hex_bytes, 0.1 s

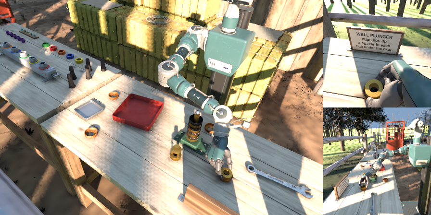R 284 702 451, 39 84 -38, -70 0 -71, 29, tips 17 17 124, 15 76 125, 6 45 63, -10 43 56, -22 42 51. Base. Camera 731, 3 65 76, 100 -5 0

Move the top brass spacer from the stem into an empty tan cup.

80E8027F68078027F2AD98017EF8007FD810800800800800800800800800800800800800800
